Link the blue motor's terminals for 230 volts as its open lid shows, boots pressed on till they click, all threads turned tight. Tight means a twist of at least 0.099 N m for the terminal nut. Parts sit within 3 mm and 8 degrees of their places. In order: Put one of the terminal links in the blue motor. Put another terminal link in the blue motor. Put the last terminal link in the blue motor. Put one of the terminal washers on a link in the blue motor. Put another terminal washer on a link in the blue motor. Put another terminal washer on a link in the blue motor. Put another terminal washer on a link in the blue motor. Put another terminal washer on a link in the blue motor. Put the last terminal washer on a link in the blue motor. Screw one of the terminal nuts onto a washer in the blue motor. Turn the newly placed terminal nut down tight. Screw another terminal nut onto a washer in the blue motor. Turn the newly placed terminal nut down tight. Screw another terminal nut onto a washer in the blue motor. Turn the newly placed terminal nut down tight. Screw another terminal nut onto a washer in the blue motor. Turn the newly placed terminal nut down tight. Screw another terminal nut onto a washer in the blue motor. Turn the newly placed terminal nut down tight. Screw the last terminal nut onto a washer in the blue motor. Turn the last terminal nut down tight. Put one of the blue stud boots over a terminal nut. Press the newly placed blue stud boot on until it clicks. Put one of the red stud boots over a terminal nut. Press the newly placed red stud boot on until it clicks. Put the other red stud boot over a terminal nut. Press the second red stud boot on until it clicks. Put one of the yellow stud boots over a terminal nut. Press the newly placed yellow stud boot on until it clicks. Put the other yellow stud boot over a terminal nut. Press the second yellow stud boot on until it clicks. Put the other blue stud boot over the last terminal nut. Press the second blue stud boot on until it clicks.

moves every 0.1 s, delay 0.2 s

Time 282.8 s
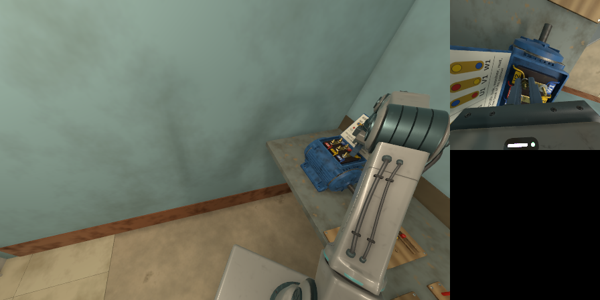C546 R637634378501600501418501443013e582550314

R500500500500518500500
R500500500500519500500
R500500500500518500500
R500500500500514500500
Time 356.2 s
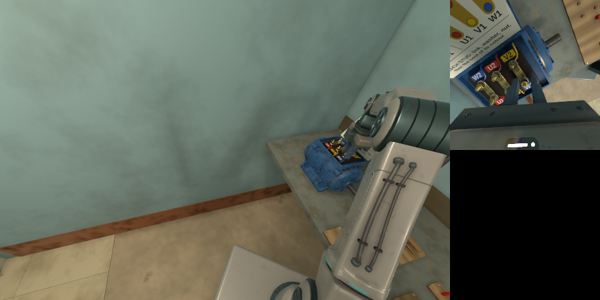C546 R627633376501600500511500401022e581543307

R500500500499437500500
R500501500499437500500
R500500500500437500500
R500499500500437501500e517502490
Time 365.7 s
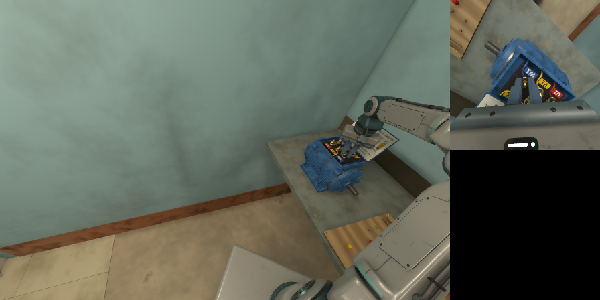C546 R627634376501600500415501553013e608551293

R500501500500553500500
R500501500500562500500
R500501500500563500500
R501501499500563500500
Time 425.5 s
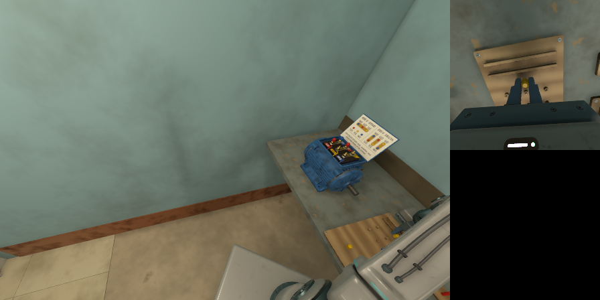C546 R668676311500600500516500401013e612553289

R486453523
R483453528
R482455531
R481458533
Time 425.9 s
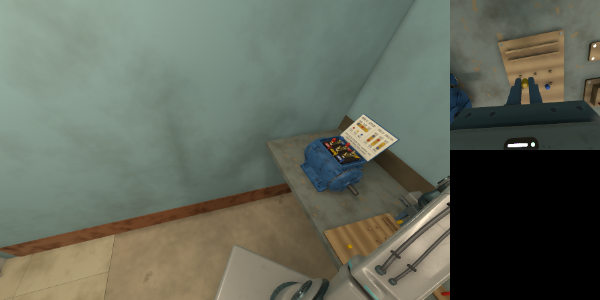C546 R663657320500600500516500401013e601543290

R481460535
R479462537
R478463539
R477466540
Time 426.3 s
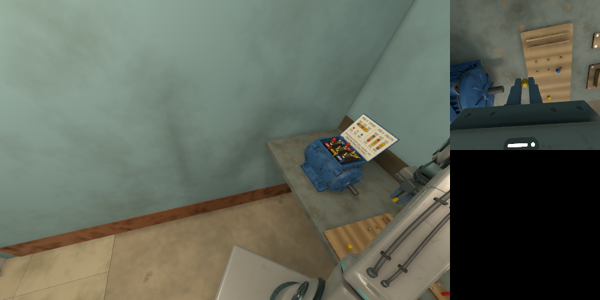C546 R655640334500600500516500401013e591537292

R476469541
R475472543
R474474545
R474480546
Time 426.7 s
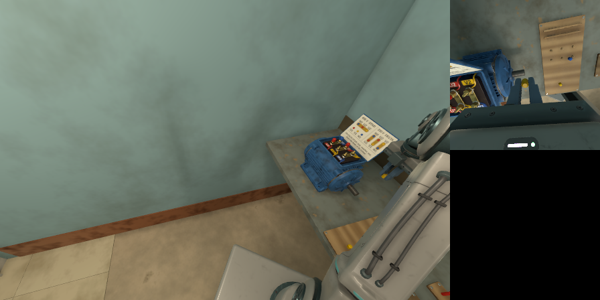C546 R645626350500600500516500401013e584536295

R473485547
R472493548
R473500547
R476509541
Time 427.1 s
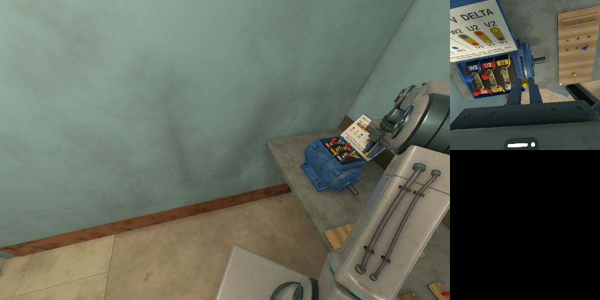C546 R633620370500600500516500401013e580540303

R481514533
R487514523
R492511514
R496506506
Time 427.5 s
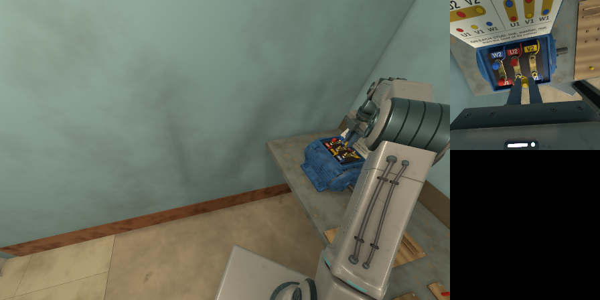C546 R625624384500600500516500401013e578546312

hold
hold
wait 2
R501500500500500499500
R501501500
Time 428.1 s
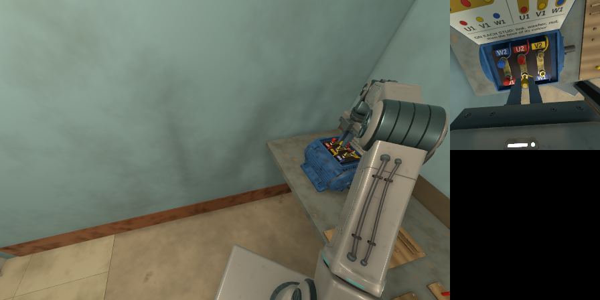C546 R624626385500600500516500401013e578547313

R501503500
R500505500
R500506500
R500506500
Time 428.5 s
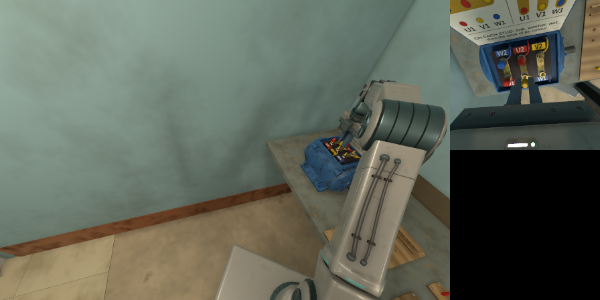C546 R624627385501600500516500401013e578547313

R500506500
R500506500
R500504500
R500502500
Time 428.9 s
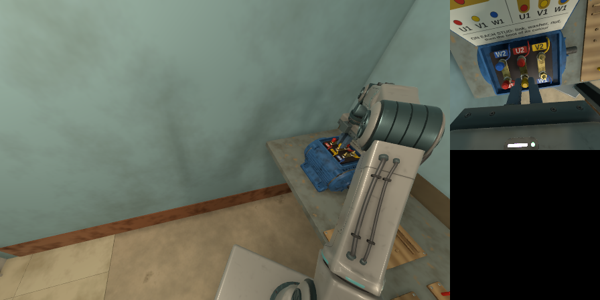C546 R624629385501600500516500401013e578548314

hold
hold
R500500500500500500510
R500500500500500500507
hold
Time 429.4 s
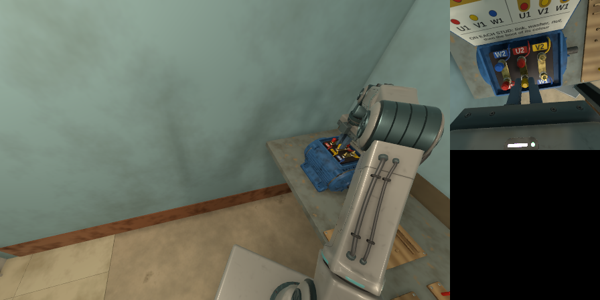C546 R624630386501600500516500401023e578548314

hold
R500497500
R500493500
R500489500
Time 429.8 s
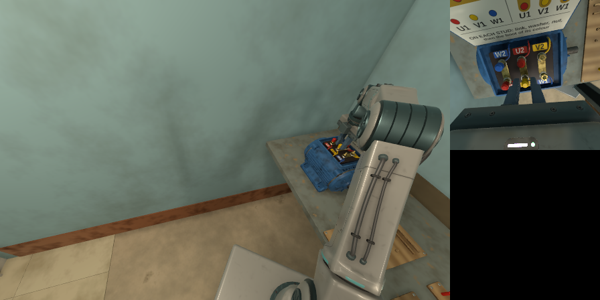C546 R624630386501600500516500401020e578548314

R500490500
R500493500
hold
hold
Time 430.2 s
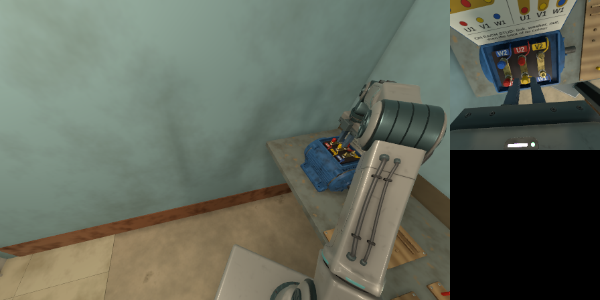C546 R624626386501600500516500401020e578547313

R500500500500500500480
hold
hold
hold
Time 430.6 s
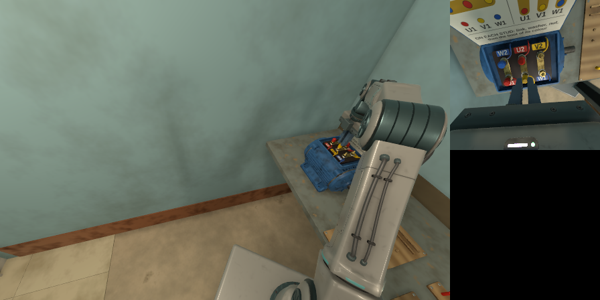C546 R624626386501600500516500401000e578547313

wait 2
R500504499
R500509499
R500512500
R500513500
R500518500
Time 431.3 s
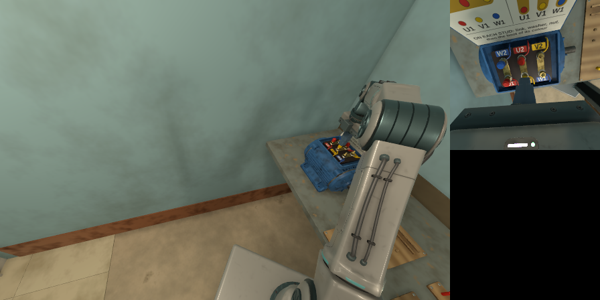C546 R624627386501600501516501401000e578547314

R501521500
R500521500
hold
hold
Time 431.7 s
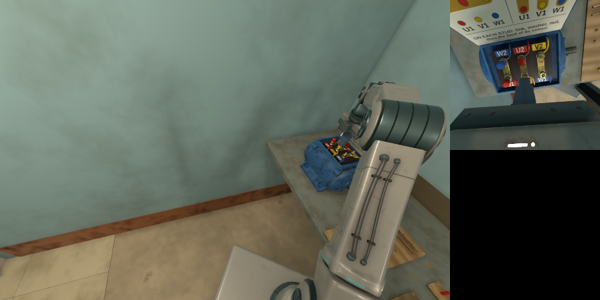C546 R625627386502600502516502401000e579547314

R500514500
R500508500
R500502500
R500498500499500500521
R500497500
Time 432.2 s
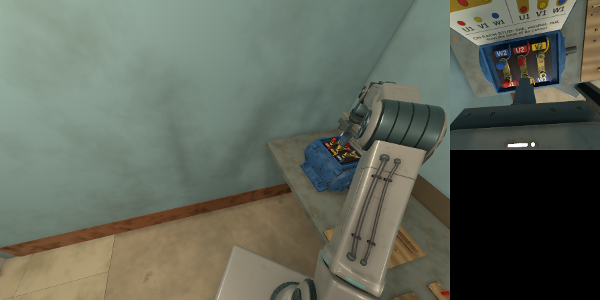C546 R624627386501600501516501401000e578547313

hold
hold
hold
R500504500
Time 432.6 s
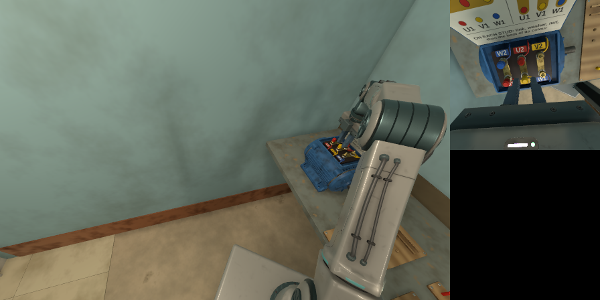C546 R624626385501600500516500401021e578547313

R500508500
R500510500
R500507500
R500503500
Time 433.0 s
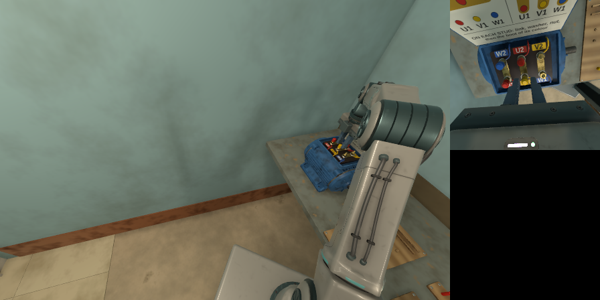C546 R624629385501600500516500401021e578548314

hold
R500500500500500500479
R500500500
hold
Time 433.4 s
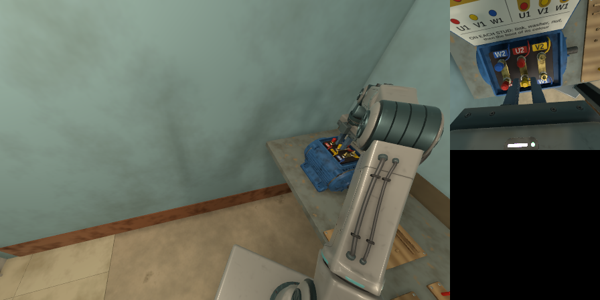C546 R624630385501600500516500401013e578548314

hold
hold
R500499500
R500497500
hold
hold
R500500500
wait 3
R500500500500500500510
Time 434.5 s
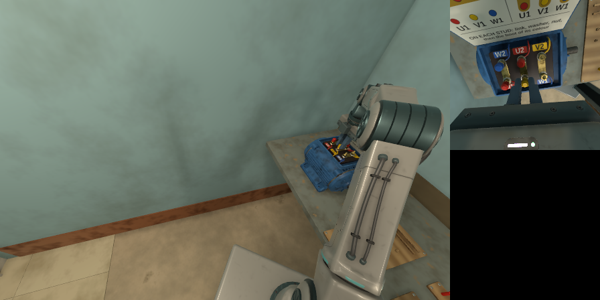C546 R624630385501600500516500401013e578548314

R500500500500500500508
hold
hold
hold
hold
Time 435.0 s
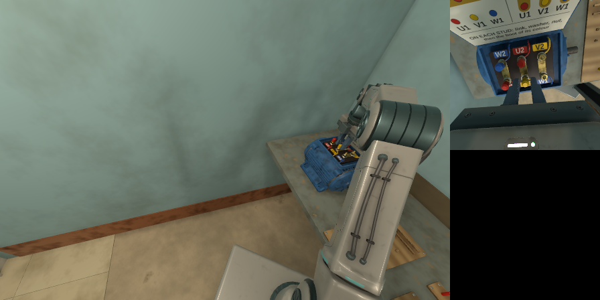C546 R624630386501600500516500401021e578548314

R500492499
R500484497
R499481484
R499484469
R498489455
R498495448
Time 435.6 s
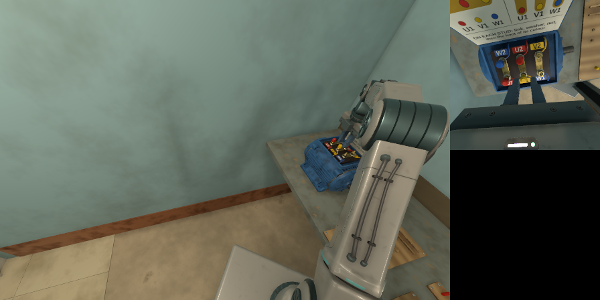C546 R624624381501600500516500401021e576542308

R497503446
R497509446
R497515447
R497518448
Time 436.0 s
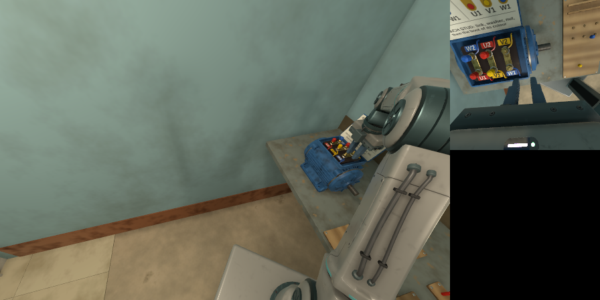C546 R623623361501600501516500401021e572531294

R497522450
R498525452
R498528454
R498530455
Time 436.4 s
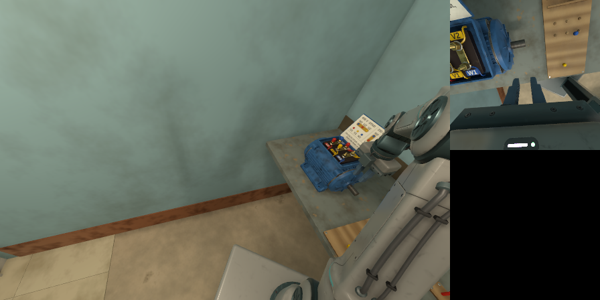C546 R622633337501600501516500401021e571526285

R498533456
R498535458
R498537460499500501500
R498539462
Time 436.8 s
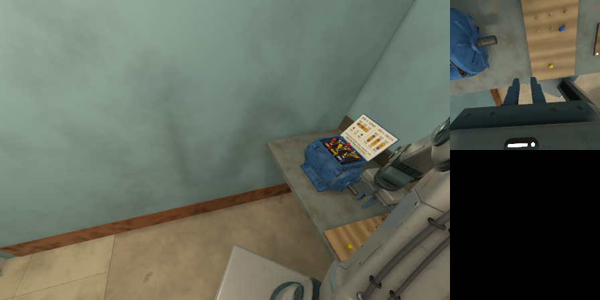C546 R622645321501600501516500401021e573525281

R498542466
R498543471
R499540479
R499535485
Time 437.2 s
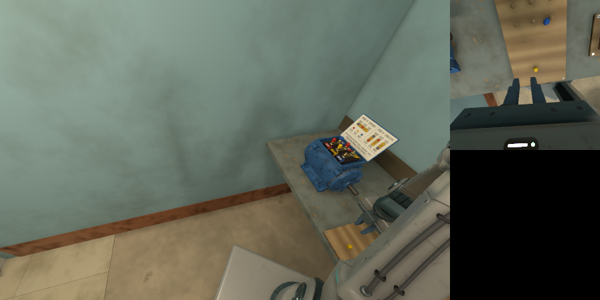C546 R621661306500600500516500401021e582529284

R499526492
R499517496
R500508500
R500503500
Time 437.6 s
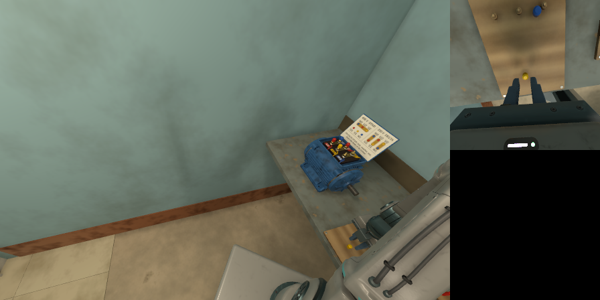C546 R620675301500600500516500401021e591535287

hold
hold
R500504500
R500508500
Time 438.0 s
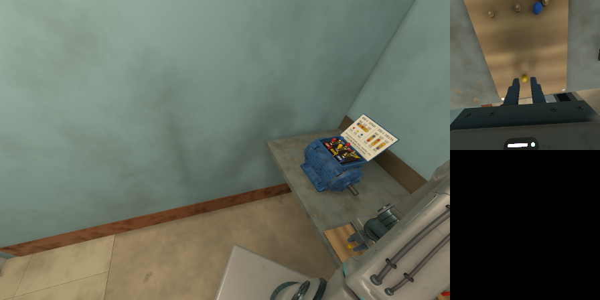C546 R620676301500600500516500401021e592536287

R500511500
R499510500501500500500
R499509500
R500506500
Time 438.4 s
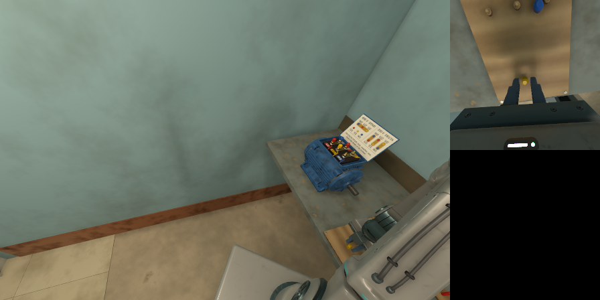C546 R620680301500600500516500401021e595538288

hold
hold
R500500500500500500479
hold
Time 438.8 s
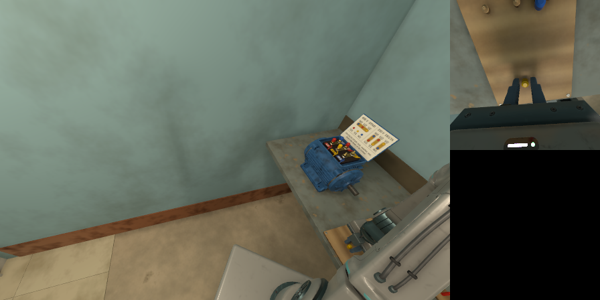C546 R620681301500600500516500401021e597539288

hold
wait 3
R500493500
R500484502
R501472508
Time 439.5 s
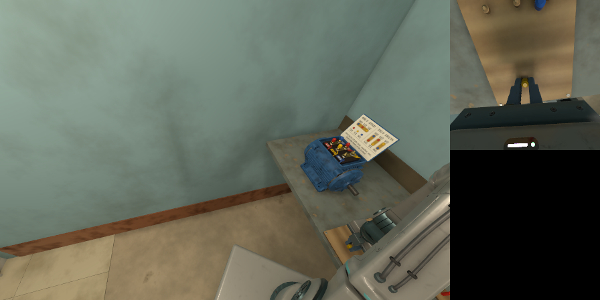C546 R620680301500600500516500401013e596539288

R503463515
R506457523
R507455529
R507456534
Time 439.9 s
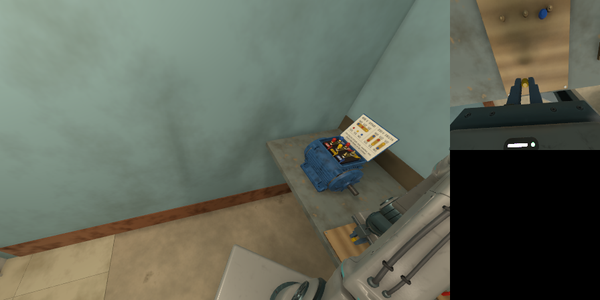C546 R622667307501600501516501401013e585531286

R508458537
R509460540
R510462542
R509465544
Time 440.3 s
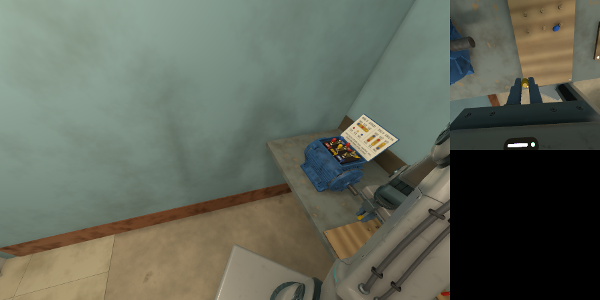C546 R625649321500600500516500401013e576527285

R509466545
R510468546
R511470547
R511473549
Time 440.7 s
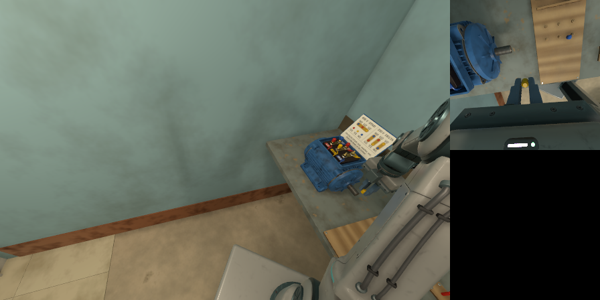C546 R628634340500600500516500401013e574529289

R511475551
R511480552
R511486551
R510495546
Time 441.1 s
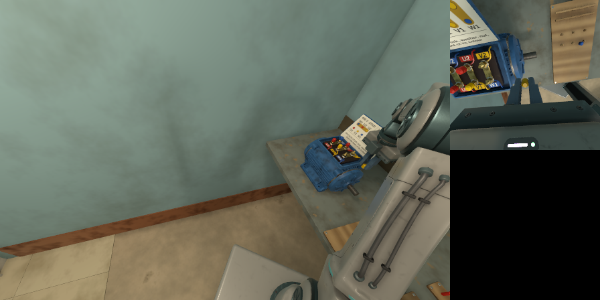C546 R633624360500600500516500401013e577535299

R508503539
R506509527
R504510516
R502506507
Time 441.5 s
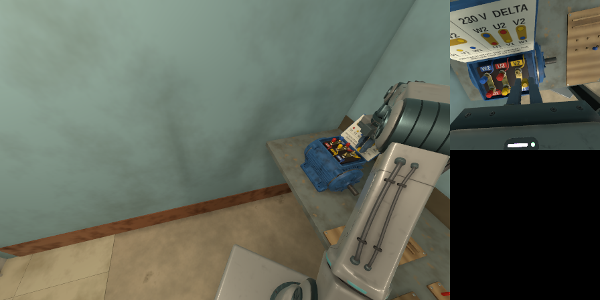C546 R636624377500600500516500401013e582546309

hold
hold
hold
R500501500
R500504500
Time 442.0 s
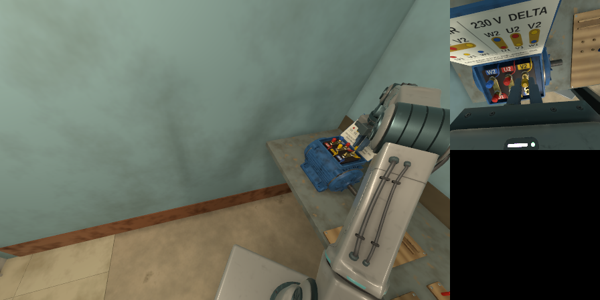C546 R636625378500600500516500401013e583548311

R501506500
R501505500
R500504499500500499500
R500504499
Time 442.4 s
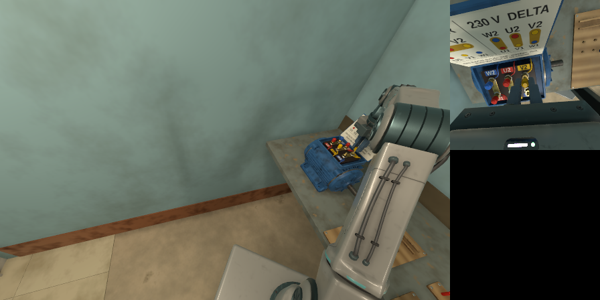C546 R637627378500600500516500401013e583548311

R500504500
R500505500
R500505500
hold
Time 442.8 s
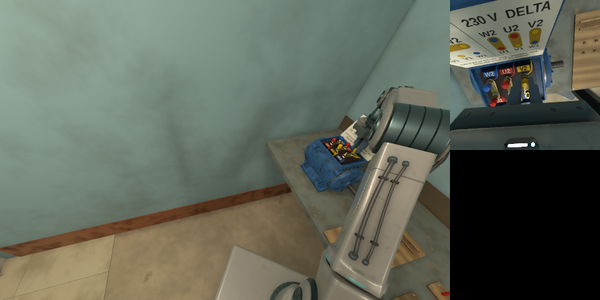C546 R637629378501600500516500401013e583548312

hold
R500501500500500501510
R500501500500500500507
R500500500500500500500
